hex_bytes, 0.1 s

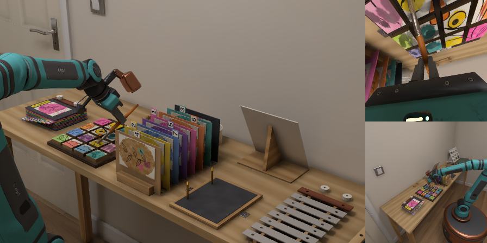R -213 723 1668, 43 83 35, -63 0 78, 12. Camera 817, 0 40 92, 100 0 0

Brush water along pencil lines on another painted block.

80A7D17FF800800800FFE
